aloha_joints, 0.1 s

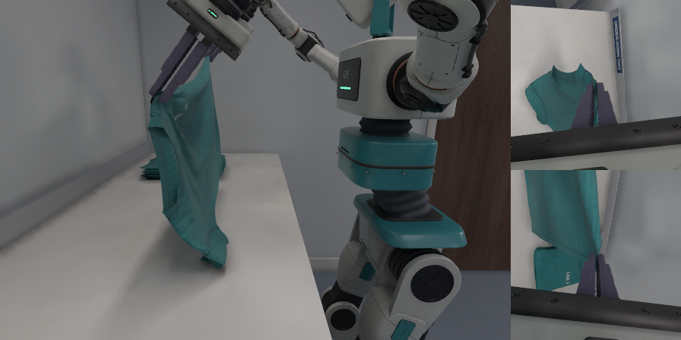R joints 136 58 -96 96 -87 89 -52, 539 -328 484, 63 0 -78, 78 -1 63, 4. L joints 127 62 -100 112 85 -80 -40, 534 291 382, 62 0 -78, 78 0 62, 7. Torso joints 380. Base. Camera 369 856 399, 1 -97 -26, -100 -1 1
[2.224, 1.085, -1.746, 1.957, 1.490, -1.396, -0.692, 0.06, 2.366, 1.017, -1.683, 1.674, -1.514, 1.547, -0.912, 0.03, 0.380, 0.000, 0.000, 0.000]

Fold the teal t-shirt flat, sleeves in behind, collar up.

[2.262, 1.051, -1.731, 1.908, 1.466, -1.375, -0.703, 0.06, 2.388, 0.996, -1.659, 1.625, -1.558, 1.506, -0.936, 0.01, 0.379, 0.000, 0.000, 0.000]
